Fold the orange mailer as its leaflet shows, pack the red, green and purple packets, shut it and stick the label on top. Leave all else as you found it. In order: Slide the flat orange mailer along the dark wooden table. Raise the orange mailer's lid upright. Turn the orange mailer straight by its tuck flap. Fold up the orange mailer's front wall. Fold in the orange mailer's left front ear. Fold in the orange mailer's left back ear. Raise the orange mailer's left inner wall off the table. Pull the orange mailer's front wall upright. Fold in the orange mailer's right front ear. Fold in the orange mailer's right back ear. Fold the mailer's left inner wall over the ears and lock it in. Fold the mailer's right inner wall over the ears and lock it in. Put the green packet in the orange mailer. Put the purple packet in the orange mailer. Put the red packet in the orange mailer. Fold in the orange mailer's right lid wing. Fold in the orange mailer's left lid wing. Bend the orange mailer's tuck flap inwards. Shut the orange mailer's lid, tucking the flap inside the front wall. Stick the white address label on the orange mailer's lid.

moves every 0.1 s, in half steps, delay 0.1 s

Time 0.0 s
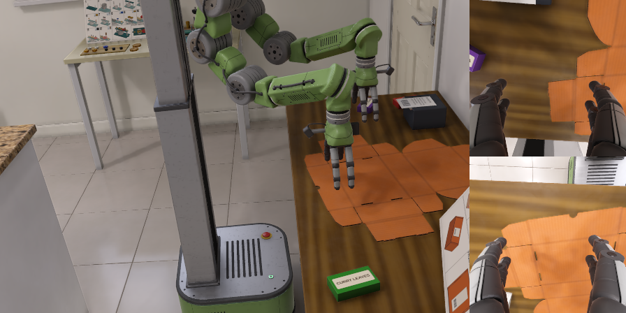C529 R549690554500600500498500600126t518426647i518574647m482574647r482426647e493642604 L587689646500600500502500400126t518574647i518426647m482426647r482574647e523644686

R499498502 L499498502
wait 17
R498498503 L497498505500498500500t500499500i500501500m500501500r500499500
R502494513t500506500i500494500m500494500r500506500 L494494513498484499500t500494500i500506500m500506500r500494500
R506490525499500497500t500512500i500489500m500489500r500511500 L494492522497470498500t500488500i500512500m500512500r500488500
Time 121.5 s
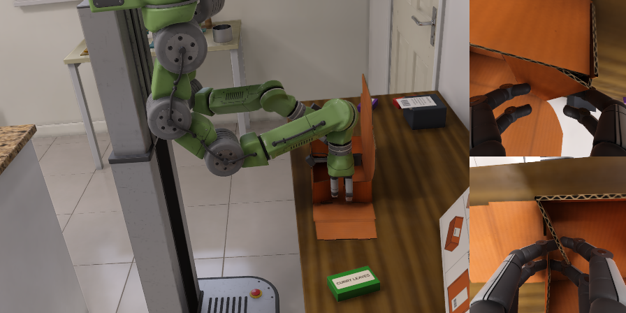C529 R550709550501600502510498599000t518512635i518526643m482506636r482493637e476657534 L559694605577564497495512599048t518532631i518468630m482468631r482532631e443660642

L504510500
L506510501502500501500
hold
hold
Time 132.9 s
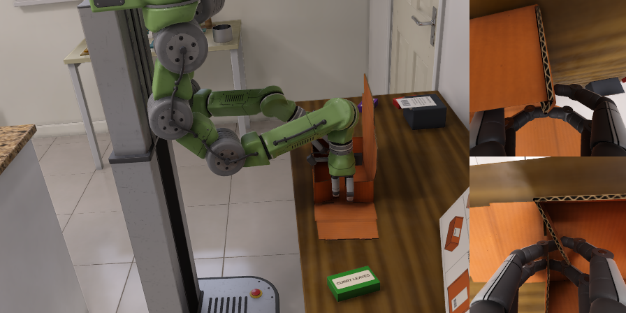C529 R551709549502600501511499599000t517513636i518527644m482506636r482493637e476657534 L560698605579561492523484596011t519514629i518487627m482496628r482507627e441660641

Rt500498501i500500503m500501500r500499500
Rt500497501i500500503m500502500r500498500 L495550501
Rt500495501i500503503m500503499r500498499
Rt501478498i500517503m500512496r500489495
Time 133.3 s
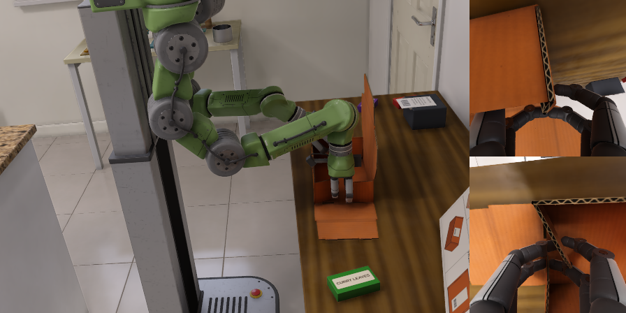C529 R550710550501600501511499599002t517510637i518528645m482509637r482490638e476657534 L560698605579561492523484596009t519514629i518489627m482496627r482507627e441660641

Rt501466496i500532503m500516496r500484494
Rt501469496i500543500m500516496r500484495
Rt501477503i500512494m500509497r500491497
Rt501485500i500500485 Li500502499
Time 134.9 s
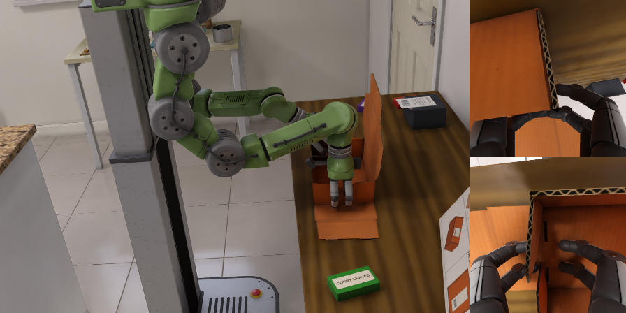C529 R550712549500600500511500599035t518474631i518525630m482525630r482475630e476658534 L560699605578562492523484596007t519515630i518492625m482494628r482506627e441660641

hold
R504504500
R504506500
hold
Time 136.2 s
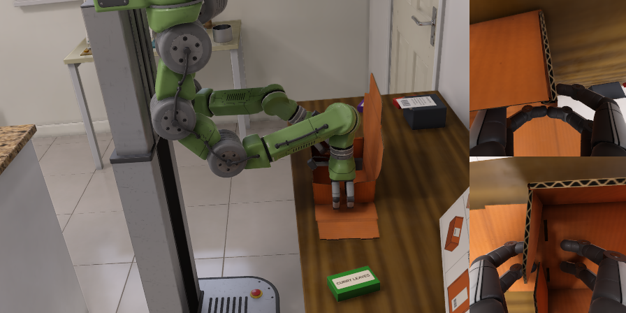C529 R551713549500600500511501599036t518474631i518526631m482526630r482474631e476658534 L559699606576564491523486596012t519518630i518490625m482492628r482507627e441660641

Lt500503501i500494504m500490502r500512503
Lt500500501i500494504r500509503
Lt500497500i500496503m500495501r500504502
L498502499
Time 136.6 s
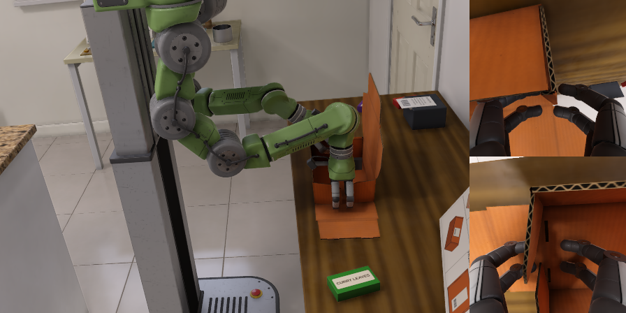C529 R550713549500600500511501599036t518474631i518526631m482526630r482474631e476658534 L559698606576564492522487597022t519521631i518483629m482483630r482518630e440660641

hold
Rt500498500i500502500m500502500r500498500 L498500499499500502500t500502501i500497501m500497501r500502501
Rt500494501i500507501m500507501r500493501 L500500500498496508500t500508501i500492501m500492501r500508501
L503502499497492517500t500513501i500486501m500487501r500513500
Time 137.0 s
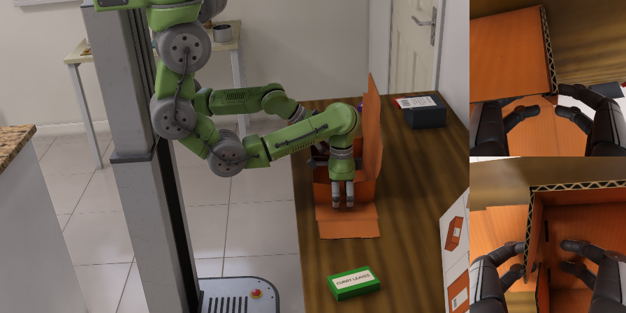C529 R550713549500600500511501599038t518473631i518527631m482527630r482473631e476658534 L559698606576565491522488597024t519520631i518481630m482480630r482520631e441660641

L504504500495492520500t500514506i500483508m500483508r500517508
Rr500498500 L504504500495492520500t500514512i500482515m500482515r500518515
L502504501496492521500t500516513i500487512m500487512r500513512
R498496499 L501504498495492523500t499511509i500489508m500489508r500511508
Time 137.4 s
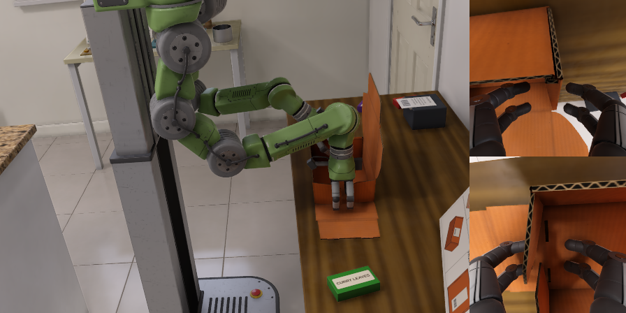C529 R551713549500600500511501599049t518468632i518532632m482532631r482468632e476658534 L560699606568573493518493598057t519536637i518463639m482463639r482537639e446661638

R499484502 L501506498497492524500
R499466502500498500500 L501508498499494525500
R501438503 L500510496500494526500
R501416503500498500500 L500510493500496526500t500502500
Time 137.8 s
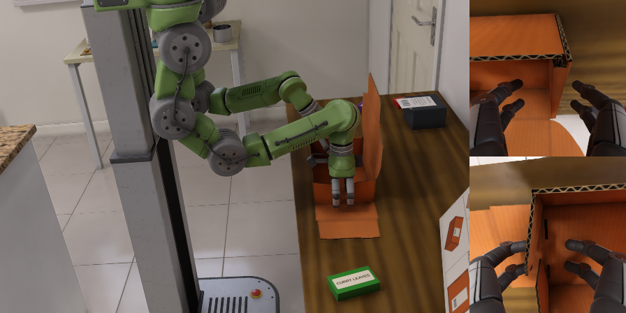C529 R551708549500600500510500599049t518468632i518533632m482532631r482468631e476656534 L560701606553584495513498599079t518547647i518452647m482452647r482548647e456661634

R500408504 L500508493500496526500
R499416502502498501500 L500508493500496526500
R499436483506498501500 L500506493502496527500
R498460457510498499500 L497504493502496527500
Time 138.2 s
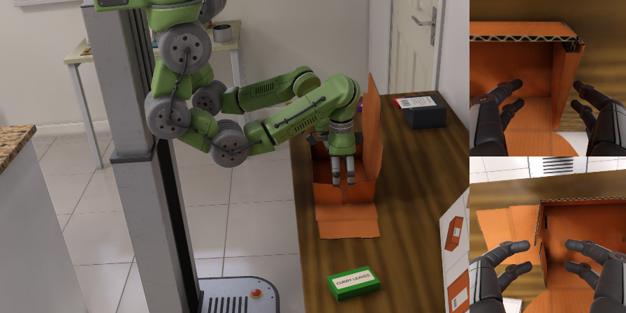C529 R551690550500600501509499600049t518468632i518533632m482532631r482468631e479649535 L560704604537593496510500599080t518548647i518452647m482452647r482548647e467661630

R497478425513500498500 L495500492503498525500
R497486402514500499500e491482476 L494500494503500523500e527496491
R496490392514500499500 L493500493504500521500
R495500396513500498500 L493502493504500524500
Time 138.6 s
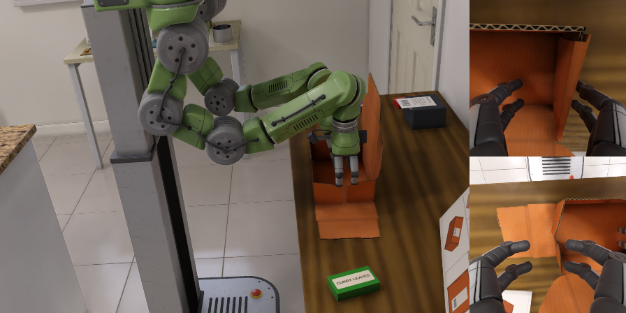C529 R551686534501599511509489599049t518468632i518533632m482532631r482468631e477646530 L559704603521598498509500600080t518548647i518452647m482452647r482548647e475659627

R495532412507500500500 L493502493505500526500
R495564431e498520487 L494500494504500524500
R495582455500500500500e493528493 L497504493503500518500
R496582472e492534498 L497508493503500511500e521488492
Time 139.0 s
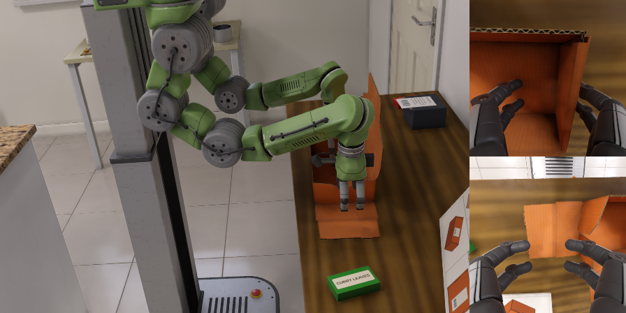C529 R550694517500599516509484598049t518468632i518533632m482532631r482467631e477649527 L557705601504600502509498600080t518548647i518452647m482452647r482548647e483656624

R494568487e493532500 L497514493501500505500
R496542495 L495516492
R497522501 L497520493
L498520496
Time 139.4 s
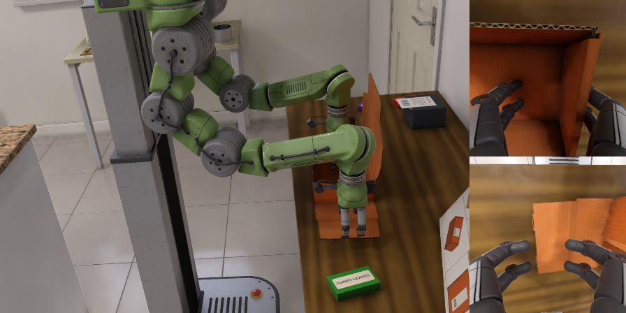C529 R550706514501599516509484598049t518468632i518533632m482532631r482467631e476653527 L557708600500600502509498600080t518548647i518452647m482452647r482548647e485656624

L498522499
L498522499
L499530502
L499538502r500499500
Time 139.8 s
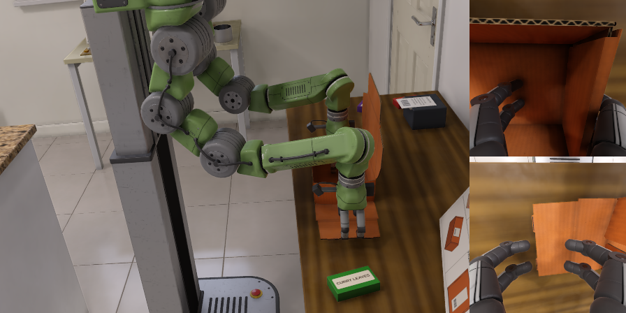C529 R549707514501599516509484598049t518468632i518533632m482532631r482467631e476653527 L557710599501600501510499600080t518549647i518453646m482453646r482549647e485657624

L498538503t501499500m500498501r500498500
L498538503i500498502
Lm500497502r500497500
Lt500498500i500497503
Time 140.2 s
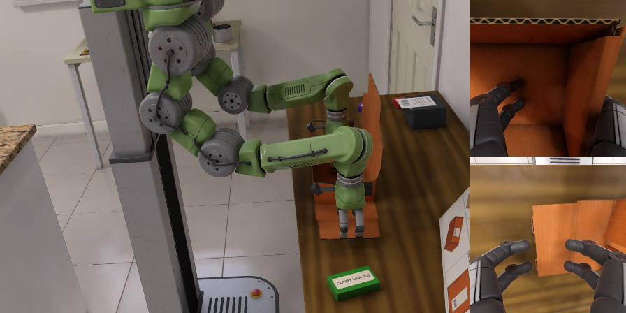C529 R549707515501599516509484598049t518468632i518533632m482532631r482467631e476653527 L557710599501600498510502599080t519549647i518453645m482454645r482550646e485657624

Lm500496502
Li500496503r500496500
R505502499 Li500496503
R507502497 Lm500495502
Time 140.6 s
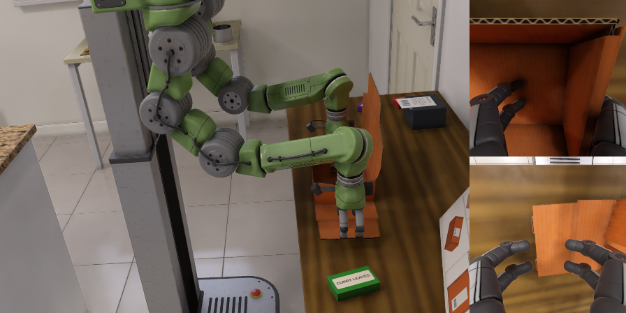C529 R549707515501599516509484598049t518468632i518533632m482532631r482467631e476653527 L557710599501600497510503599079t519549647i518453645m482454646r482549646e485658624

Lt500498500i500496503r500496501
Lm500495502
Li500495503r500496501
Lt499498500m500494502
R504510500 Lm500494501r500496500
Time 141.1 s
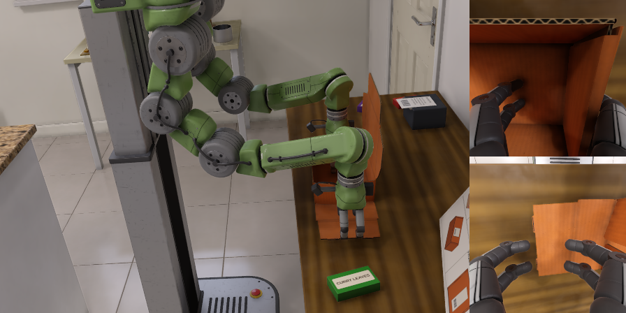C529 R549706514501599516509484598049t518468632i518533632m482532631r482467631e476653527 L557710599501600497510503599079t519548647i518453646m482453647r482549647e485657624

R504526500
R506536501 Li500494502m500493500r500496500
R506536501
R505526503
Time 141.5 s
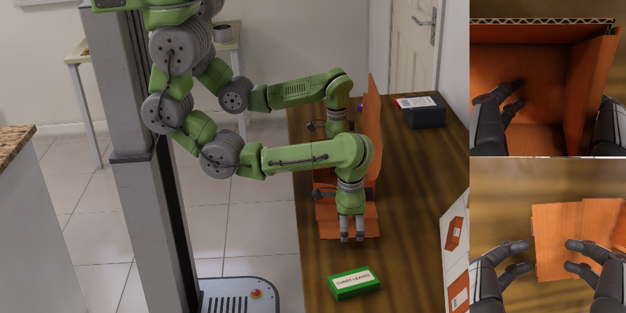C529 R549712515501599516509484598049t518468632i518533632m482532631r482467631e476655527 L557710599501600497510503599079t518548647i518453647m482453647r482548646e485657624

R505514508 Lr500496501
R505504515 Li500494502
R506504520 Lm500493501
R507498519 Lt501499500
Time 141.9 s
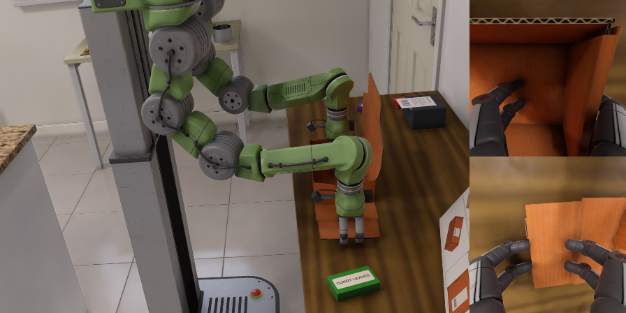C529 R549713517501599515509485598050t518467632i518533632m482532631r482467631e475656527 L557710599500600497510503599079t518548647i518453647m482453647r482548647e485657624

R506490513 Lt501499499m500492500
R505482510t500504499
R506474509504500500500t500506498r500505499 Li500493501
R506468513506500501500t500508498r500506499 Li500492502r500495500
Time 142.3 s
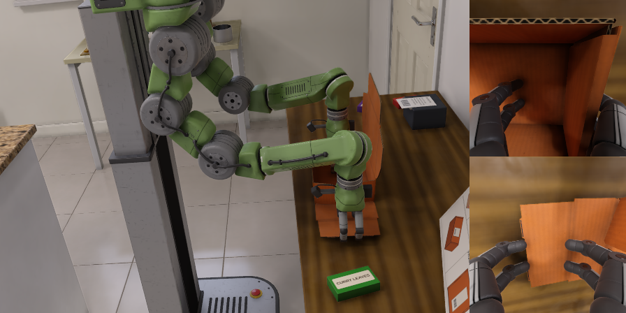C529 R549709519502599516509484598054t518462633i518533632m482532631r482463632e475655528 L557710599500600497510503599079t519548646i518453646m482451647r482549647e485657624

R507462519507500500500t500509497r500507498 Li500492502m500493500
R507460530507500500500t500509497r500508498 Lt500499501i500492502
R508460540t500510497
R511466551506500501500r500508498 Li500491502
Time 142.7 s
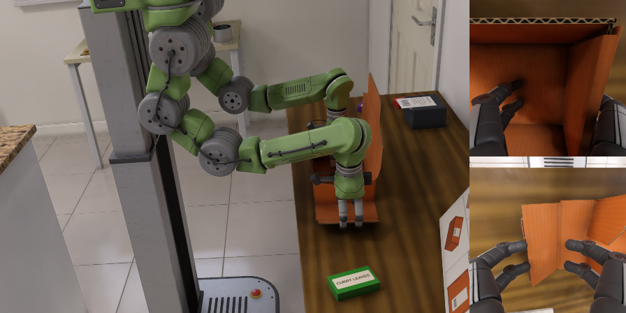C529 R550700523503598518509482598052t518465631i518533632m482532631r482466631e476652528 L557710599501600497510503599079t519548646i518453646m482451647r482548647e485657624

R510478560t500509498 Lm500494500
R509490550
R507502527t500503501r500501502 Li500491502r500495500
Rr500499503 Lt499499500
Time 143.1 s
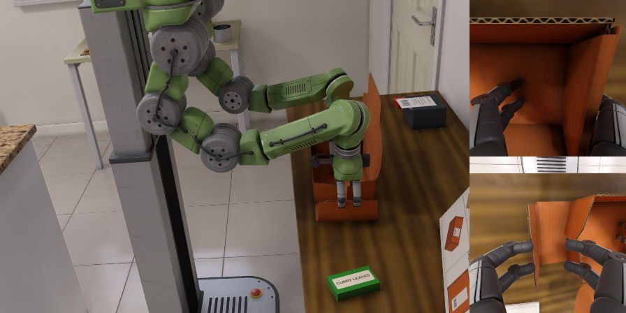C529 R551696532502598519509480598044t518473629i518533632m482532631r482473628e476652529 L557710599500600497510503599080t519548647i518452646m482450646r482548646e485657624

Rt500498502r500497503 Lt499500500m500496500
Rt500497502r500496503
Rt500496502r500495503
Rt500496502r500494503 Lm500497501
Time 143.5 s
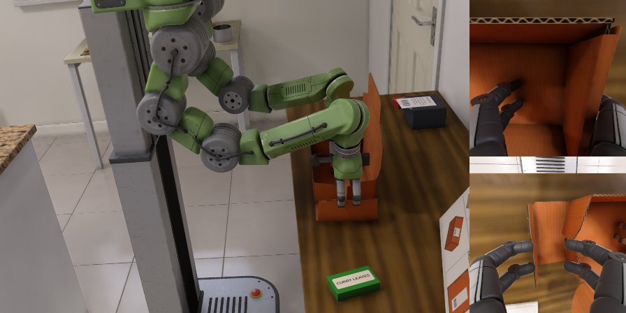C529 R551695532502598520509480598045t518472630i518533632m482532631r482472630e476652529 L557710599500600497510503599080t518548647i518452646m482450646r482548646e485657624

Rt500496502r500494504 Lr500496501
Rt500496502
Rr500495503 Lt501500500i500491502m500498501
Rr500496503
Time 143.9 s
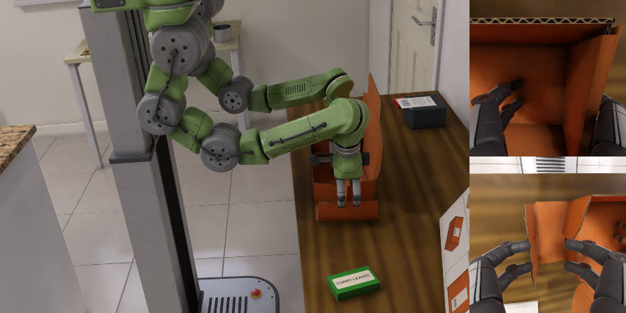C529 R551695532503598520509480598049t518468631i518533632m482532631r482468631e476651529 L557710599501600497510503599079t518548647i518452646m482451647r482548647e485657624

hold
hold
R504504482498498503500 Li500490502m500498500r500496500
R501498461496498502500
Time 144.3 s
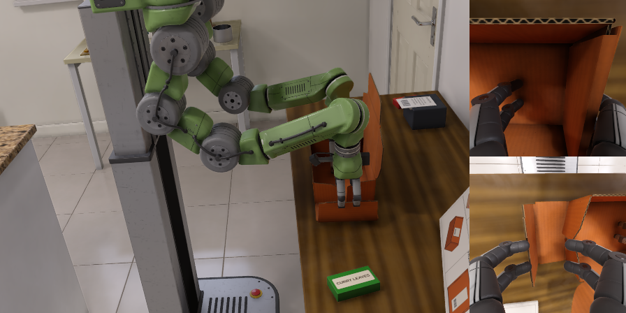C529 R551695531502598519509481598050t518467632i518533632m482532631r482465632e476651529 L557710599501600497510503599079t519548647i518452646m482451647r482548647e485657624

R500504442496500502500 Lm500499500
R500518432t500501500r500502499
R499540436t500501499r500503498 Li500490502
R498558450
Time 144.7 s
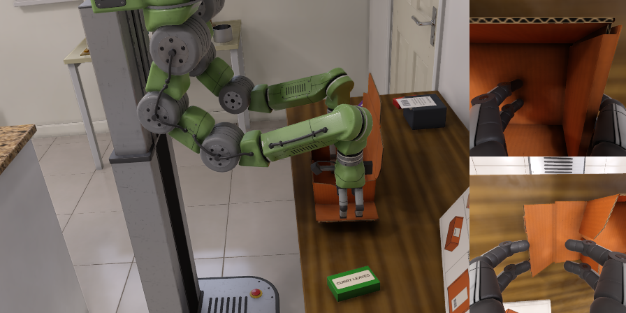C529 R550698518501598517509483598050t518467632i518533632m482532631r482466633e477651527 L557710599500600497510503599079t519548647i518452646m482451646r482548646e485657624

R503564469 Li500489502m500500501
R504560486
R505538496 Lt499500500
Lr500496501
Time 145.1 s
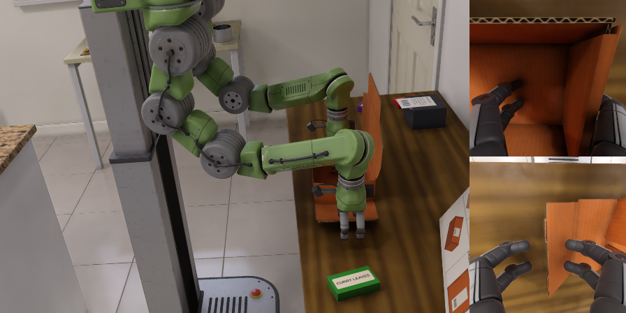C529 R549709515501598517509483598049t518468631i518533632m482532631r482467632e476655526 L557710599500600497510503599079t519548647i518453646m482451647r482548646e485657624

R505504499
Lm500501501
R503504502
R506510520 Li500488501m500501500
R508518540 Lt501500500
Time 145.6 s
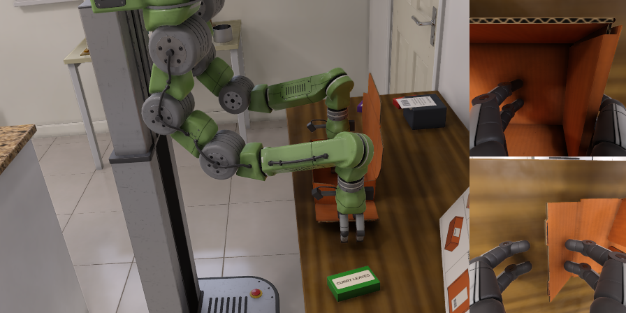C529 R549709515501599517509483598049t518468631i518533632m482532631r482467632e476655527 L557710599500600497510503599079t518548647i518453647m482451647r482548647e485657624

R511516556 Lm500501500
R510510560 Li500487501
R509502557
R509494547 Lm500502501
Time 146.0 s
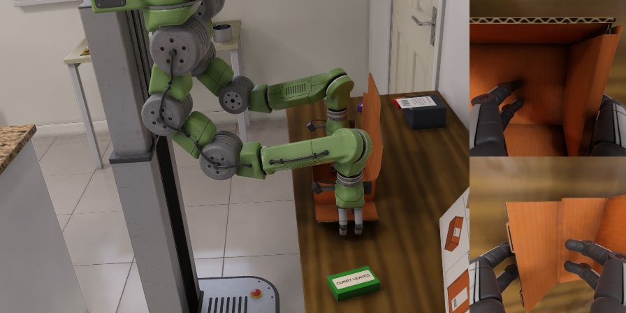C529 R550711526501599516509484598049t518468631i518533632m482532631r482467632e475657529 L557710599500600497510503599080t519548647i518453646m482451646r482548647e485657624

R509474536503500499500
R507456527
R508448526504500500500r500502499 Lm500503500
R508448529506500501500t500502500 Li500486501
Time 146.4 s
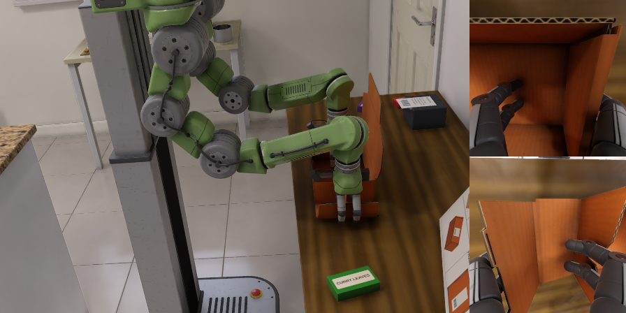C529 R551705534502598517509483598051t518466631i518533632m482532631r482466632e475655530 L557710599500600497510503599080t519548647i518453646m482451647r482548647e485657624

R509452536506500501500
R508456540506500501500
R510464546506500501500t500502500 Lm500503501
R509472550506500501500r500502500
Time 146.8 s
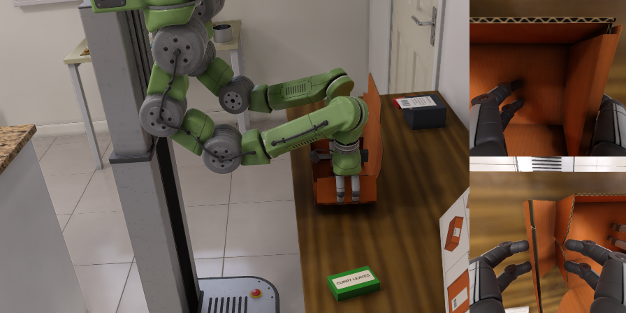C529 R552695541502598521509479597050t518467632i518533632m482532631r482467631e477652531 L557710599500600497510503599080t519548647i518453646m482451646r482548647e485657624

R509480555504500500500t500502499r500501500 Li500485501m500504501
R510486553t500503499 Lr500495500
R510494534503500499500r500499500
R506500513
